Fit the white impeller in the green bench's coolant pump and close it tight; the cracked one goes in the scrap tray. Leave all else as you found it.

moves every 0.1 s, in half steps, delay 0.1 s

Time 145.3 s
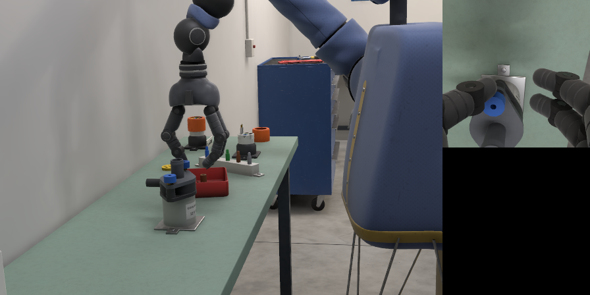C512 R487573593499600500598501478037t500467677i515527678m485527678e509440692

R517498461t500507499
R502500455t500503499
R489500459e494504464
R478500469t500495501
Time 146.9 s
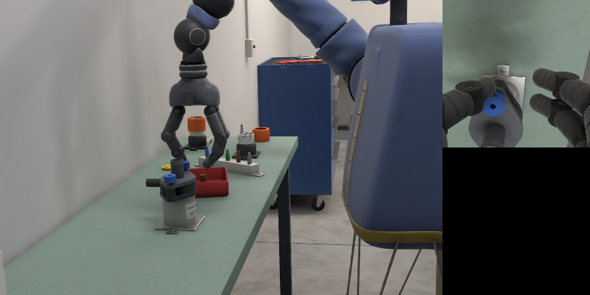C512 R488573593499600500598500478037t500467678i515527678m485527678e509440692

R517498461t500507498
R502498453t500504499
R489498457t500499500
R478500469t500495501
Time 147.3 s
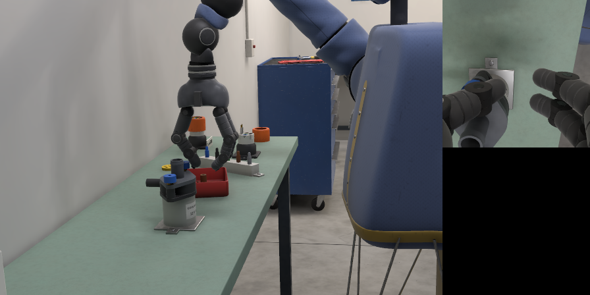C512 R491573586500600500598500478026t500478675i515527678m485527678e508440685

R467500481t500494501e494504480
R466500497t500493502
R468500514t500490503
R478500528t500489503
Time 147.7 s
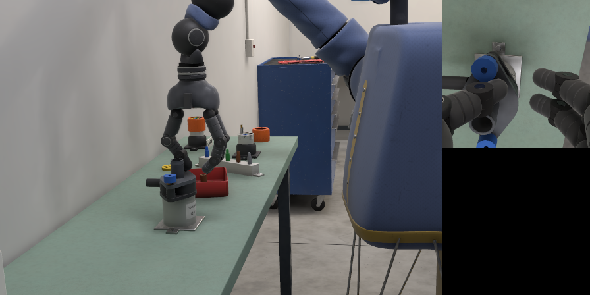C512 R486573582500600500598500479025t500479674i515527678m485527678e508440682

R492500537t500488503
R505500542t500494501
R513500536
R519498527t500504499
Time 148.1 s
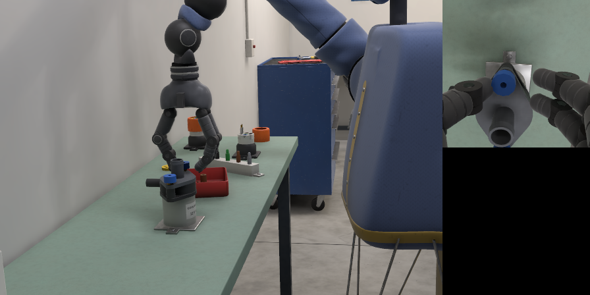C512 R482574588500600500598500479040t500464678i515527678m485527678e508441688

R529498519t500506499
R534498505t500506499e507494506
R534500487t500507499
R527498471t500507499
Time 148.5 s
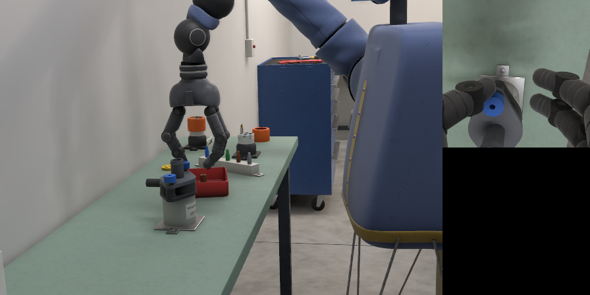C512 R487574593500600500598500478038t500466678i515527678m485527678e509440692

R515498460t500507499
R500498455t500504499
R487500456
R479500467t500495501
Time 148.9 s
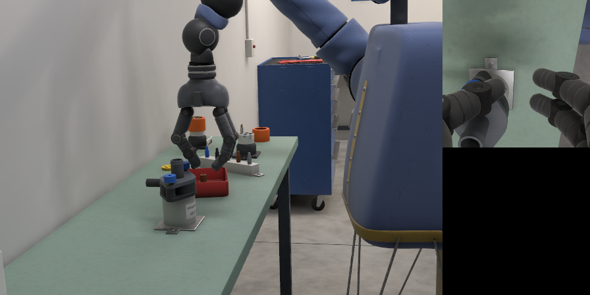C512 R491573586500600500598500478026t500478675i515527678m485527678e508440685

R468500479t500493502
R466500497t500492502e495506493
R468500514t500491502
R479500528500500500500t500490503
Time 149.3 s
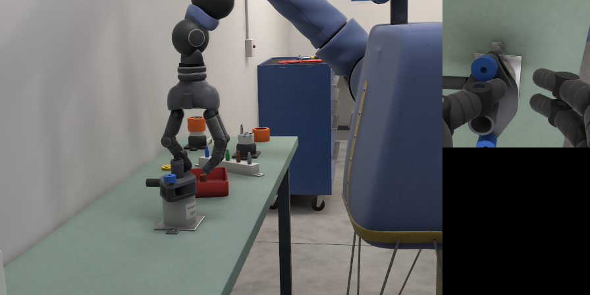C512 R486574582500600500598500479026t500478675i515527678m485527678e507441682

R492500537t500490503
R503500542t500496501
R510498537t500502500
R519498533t500505499
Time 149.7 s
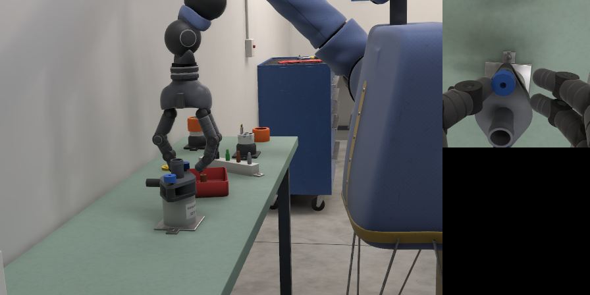C512 R482574588500600500598500479041t500464678i515527678m485527678e508441688

R531498527t500506498e510494527
R537500510t500506498
R536498485
R524498473t500502500
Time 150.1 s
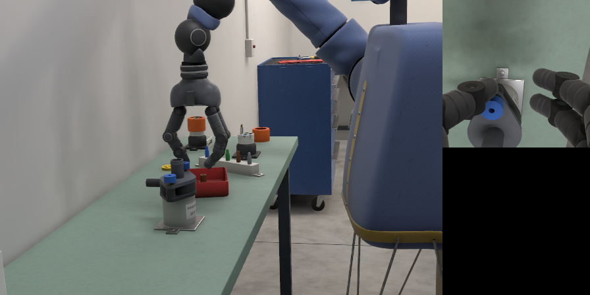C512 R488574594500600500598500479035t500469677i515527678m485527678e510440693

R513498480
hold
hold
R500500498
R498500489
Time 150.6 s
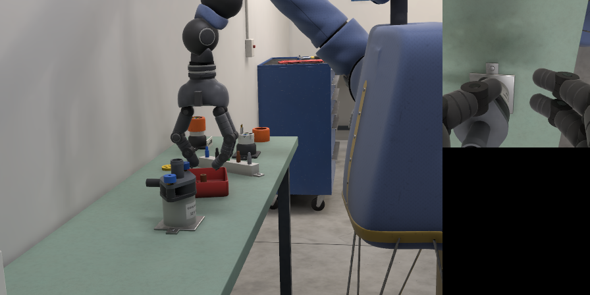C512 R491574591500600500598500478032t500473676i515527678m485527678e509439691

R496500472
R493500459t500497501
R487500454t500494502e494504462
R480502461t500491502
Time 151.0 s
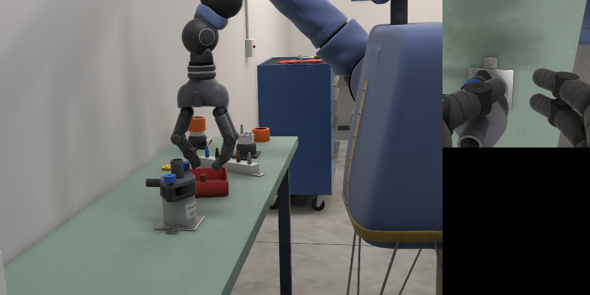C512 R491573586500600500598500478027t500478675i515527678m485527678e508440684

R466500470t500490502
R461498491
R468498517
R484498533t500502500
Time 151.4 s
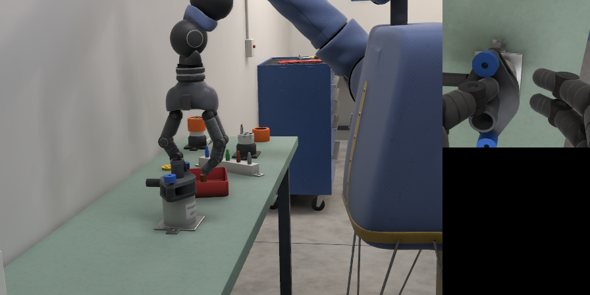C512 R485574581500600500598500479036t500469677i515527678m485527678e507441681

R505498534t500503500
R513498534t500505499
R511498535t500508498e509494526
R517500532t500512497
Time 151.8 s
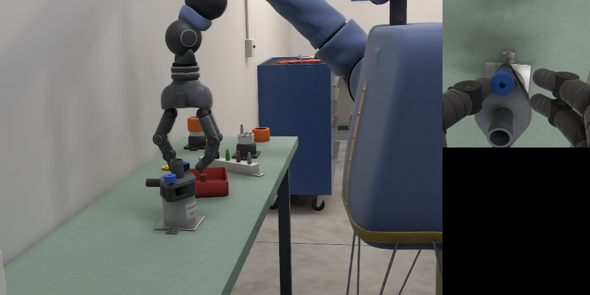C512 R483574589500600500598500479041t500463678i515527678m485527678e508440689

R530498529t500512497
R539498511t500510498
R538498484
R524500464t500498501
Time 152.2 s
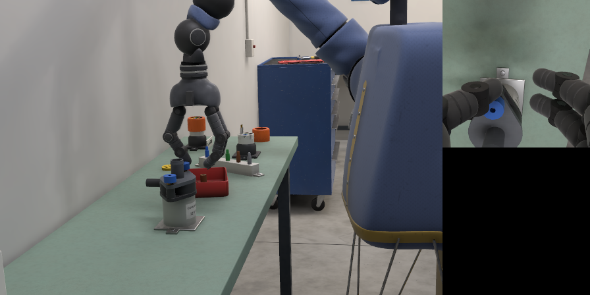C512 R488574594500600500598500479029t500475675i515527678m485527678e510440693

R509500457t500495501
R497500458
R491498459t500493502e494502464
R479500463t500491503
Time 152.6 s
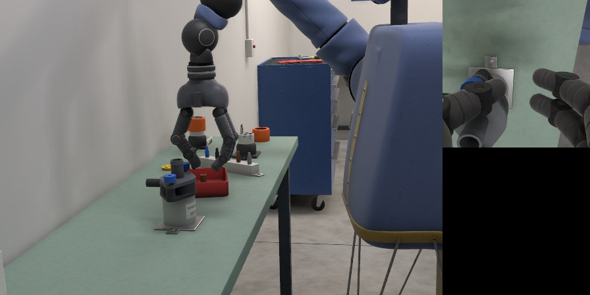C512 R491574587500600500598500478026t500478675i515527678m485527678e509440687

R466500470t500491503
R461500491t500492502
R468498517
R486496534t500501499
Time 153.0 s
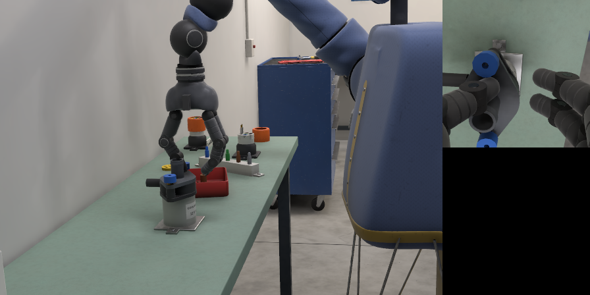C512 R485574581500600500598500479035t500469678i515527678m485527678e507441681

R505498534t500503499
R513498534t500505499e509496526
R511500535t500509498
R517498532t500511498
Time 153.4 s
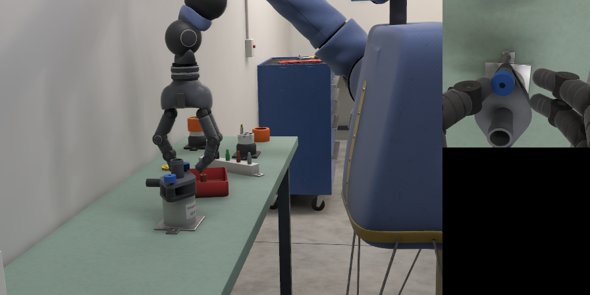C512 R483574588500600500598500479041t500463678i515527678m485527678e508440687

R530498529t500512497
R539498511t500510498
R538500484
R526500465t500498501
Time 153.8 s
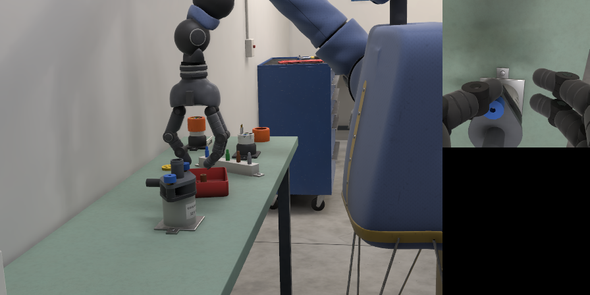C512 R489574594500600500598500479028t500476675i515527678m485527678e509440692

R509498457t500496501e496500462
R497498458t500495501e496500462
R491498459t500493502
R479502463t500491502
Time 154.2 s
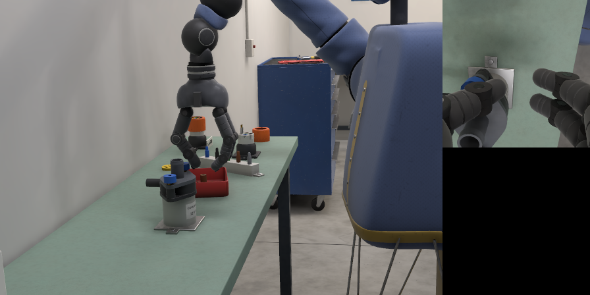C512 R491573586500600500598500478027t500477675i515527678m485527678e509439684

R466500470t500492502
R461500491t500492502
R469498518t500496501
R484496533t500502500
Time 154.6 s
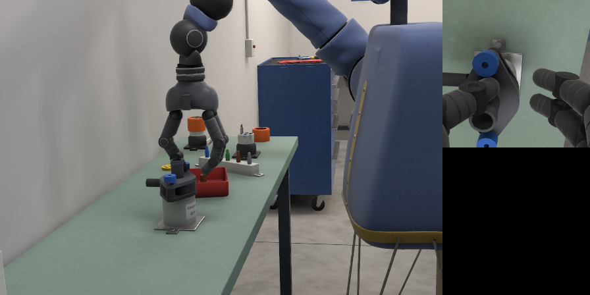C512 R485574581500600500598500479035t500469677i515527678m485527678e507441681

R502498535t500503499e506496530
R513500534t500505499
R513500536t500507498
R504498529t500511498
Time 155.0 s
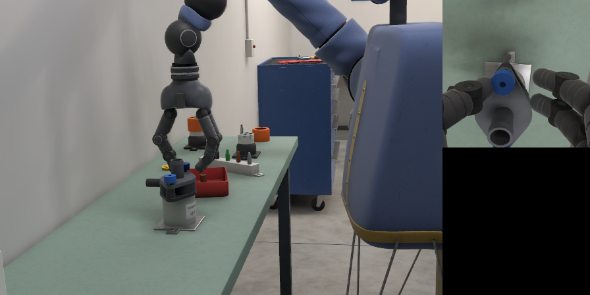C512 R483574588500600500598500479041t500463678i515527678m485527678e508440689

R492498517t500512497
R482498498t500510498
R478498481t500506498
R482496478502482500500t500501500
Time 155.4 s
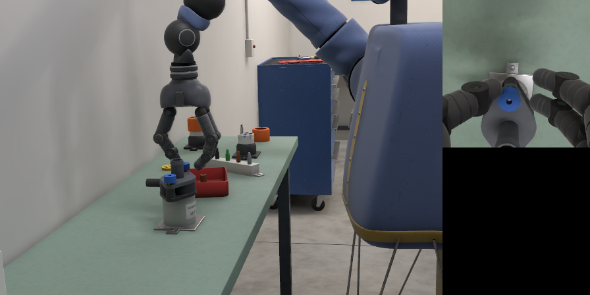C512 R481574592500600500598500479030t500475676i515527678m485527678e508440690

R493498486502450500500t500498500e511488476
R499498494500426502500t500496501e520480482
R503496497500420502500t500496501
R503496497500436500500
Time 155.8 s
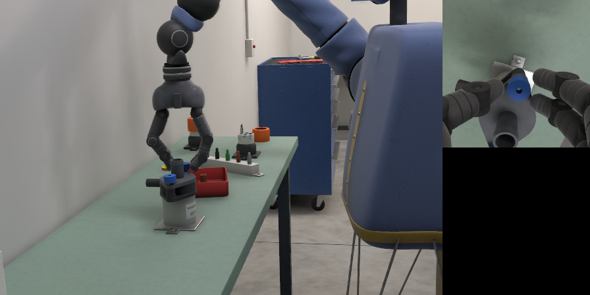C512 R478574589500600500600500510030t500475676i515527678m485527678e510438685

R500498498500468500500
R500500498
hold
hold
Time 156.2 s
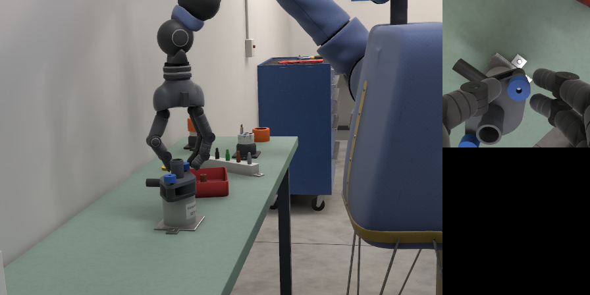C512 R478574589500600500592500538032t500472676i515527678m485527678e512436684

Rt500504500i500494500m500496500
hold
Rt500504500i500494499m500496500
Rt500504500i500494499m500496500
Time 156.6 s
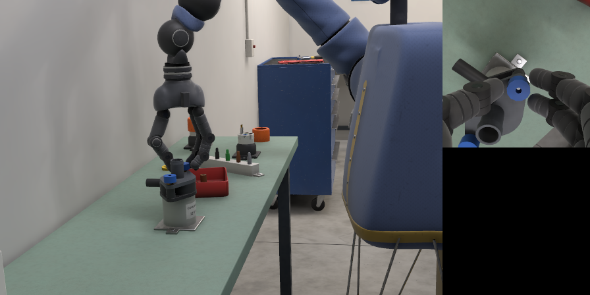C512 R479574589500600500593500538025t500476676i515522678m485523678e512436684

Rt500504500i500495500m500496500
Rt500504500i500496500m500496500
Rt500504500i500501500m500496500
Rt500499500m500499500
Rt500510496i500491497m500493497
Rt500521491i500482494m500484494
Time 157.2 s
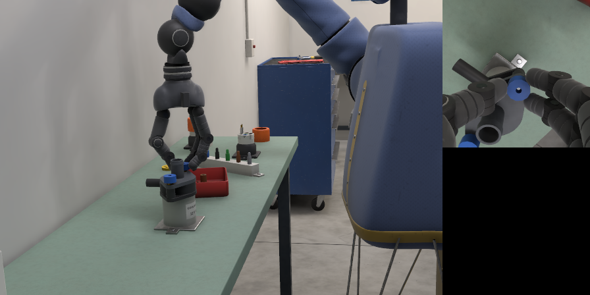C512 R479574589500600500593500538018t500479677i515519678m485519678e512436684

Rt500521491i500483494m500484494
Ri500484494
R502496498500522500500t500520491i500484494
R502496500500562500500t500521490i500483493m500485494e483516511
R502498500500594500500t500523489i500482492m500484493
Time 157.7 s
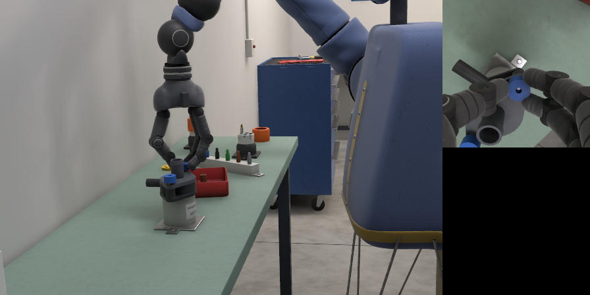C512 R478574589500600500596500527013t500481676i515516678m485517677e511438685

R502498500500604500500t500525488i500481492m500482493e473528519
R502496500500588500500t500527486i500479491m500480491
R502496498500550500500t500528486m500478490
Rt500527486i500482492m500476490
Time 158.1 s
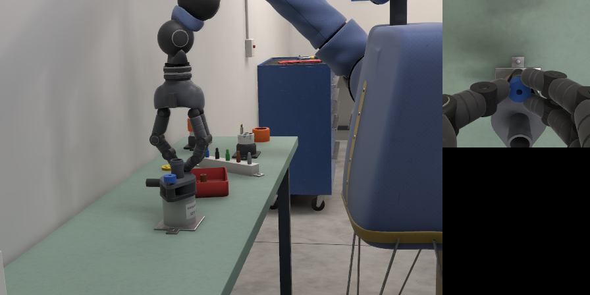C512 R479574590500600500594500467011t500482675i515514677m485519678e507442688

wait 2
Rt500517493i500489496m500485495
Rt500503499i500498499m500497499
Rt500499500i500501500m500501500
Rt500498500i500502500m500502500
Rt500497500i500503500m500503500
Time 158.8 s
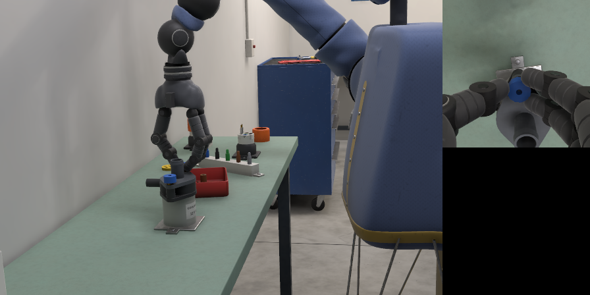C512 R479574590500600500592500460015t500480676i515515677m485521678e506443689

Rt500494500i500509500m500506500
Rt500485500i500520500m500515500
Rt500478500i500531499m500521500
Rt500475500i500529500m500524500
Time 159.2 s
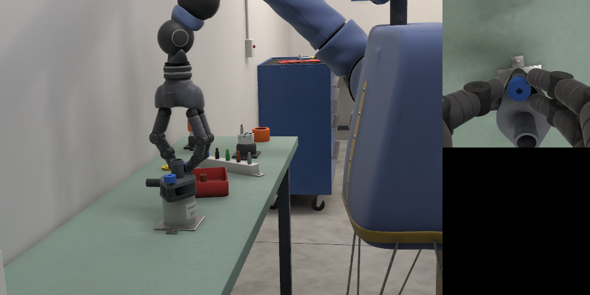C512 R478573589500600500592500460038t500469676i515529678m485531678e506442689

Ri500517500m500516499
Ri500506501m500508500
hold
hold
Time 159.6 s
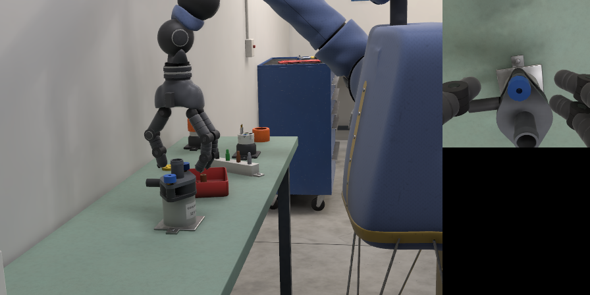C512 R479573589500600500592500460080t500448676i515551678m485551678e506442689

hold
R503494497
R503486497
R502474498
R502460500
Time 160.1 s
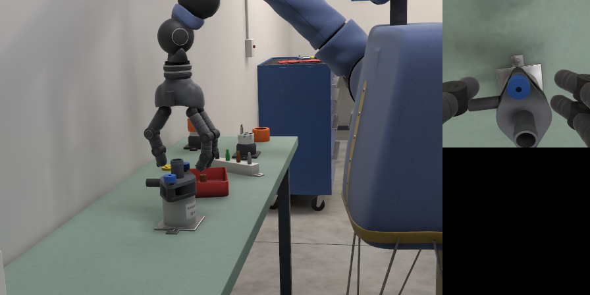C512 R479572589500600500592500460080t500448676i515551678m485551678e507441689

R501448506499500504500e530472515
R498440518498500510500
R499442533496500518500
R496450548494500525500
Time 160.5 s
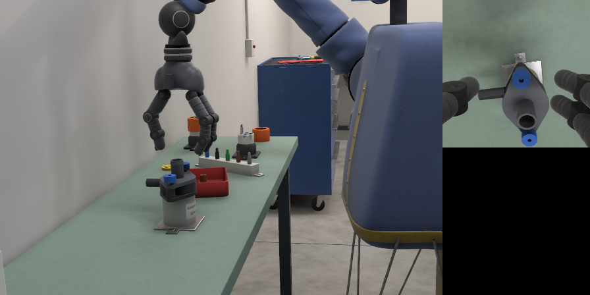C512 R478563591497600499592503460080t500448676i515551678m485551678e513436693

R493456560492500529500
R492460566491500533500e559478587
R491464568490500535500e563482587
R491466568490500537500e560488589
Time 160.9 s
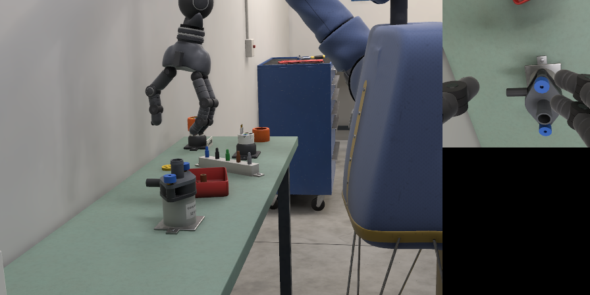C512 R476553603477597493590519460080t500448676i515551678m485551678e524431709

R491466570490500537500e558496591
R491466570490502537500
R491466570490502537500
R491466570492500537500e552514589
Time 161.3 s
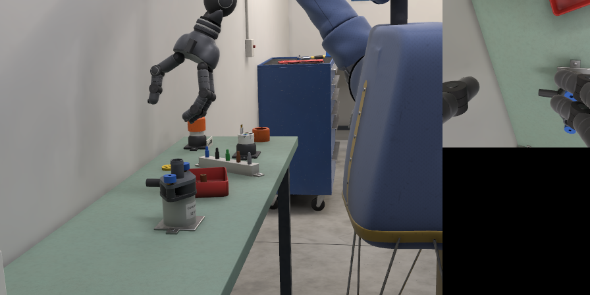C512 R473546618452587485582538457080t500448676i515551678m485551678e537429728

R491468568493500533500e549518584
R493472558494500529500e541522575
R494478546494500525500e529522562
R496484530496502518500
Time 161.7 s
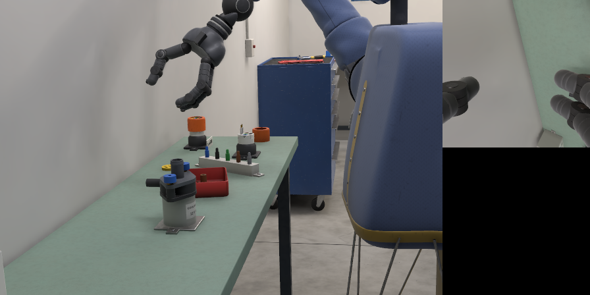C512 R470539633433571480571554454080t500448676i515551678m485551678e547432746

R497488516497502512500
R501494504
hold
hold
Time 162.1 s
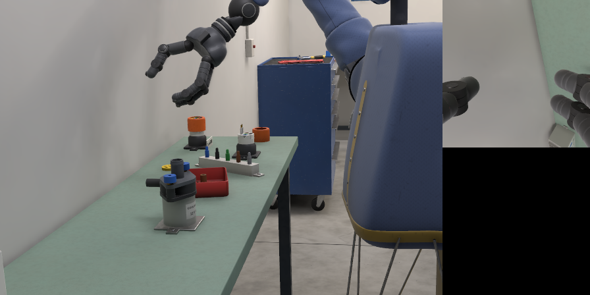C512 R469537638426564479565559452080t500448676i515551678m485551678e550434751

hold
hold
hold
hold
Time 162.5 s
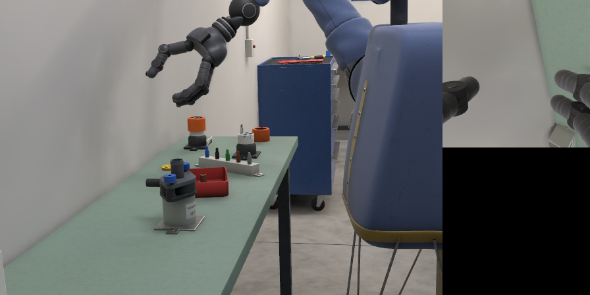C512 R469537638426564479565559452080t500448676i515551678m485551678e550434751

hold
hold
hold
hold
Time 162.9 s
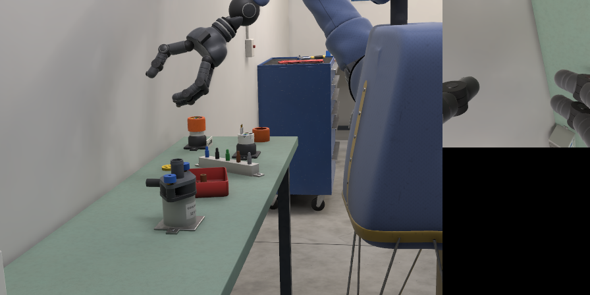C512 R469537638426564479565559452080t500448676i515551678m485551678e550434751

done
